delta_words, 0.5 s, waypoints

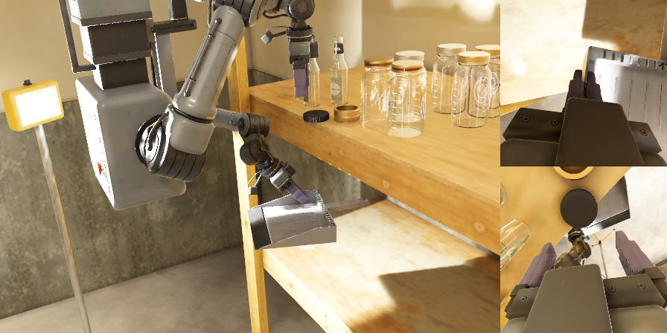R 112 336 1391, 1 100 2, -17 2 -98, 94. L 104 695 1468, 64 76 3, 8 -4 -100, 7. Base. Camera 1004, -3 37 93, 100 8 0

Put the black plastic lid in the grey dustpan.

R right 11 down 14 away 3 tipnear 2 ccw 1 tipright 5 L right 1 up 18 near 12 cw 3 close 7 B500500500
